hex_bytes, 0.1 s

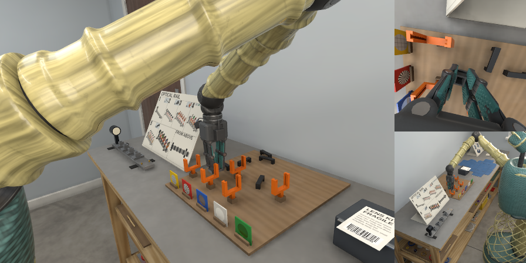R 33 355 771, 0 100 0, 90 1 44, 21. Base. Camera 1284, -2 30 95, 100 8 0

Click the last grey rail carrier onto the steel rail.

8427B76F37FB8067EDFFC800800800
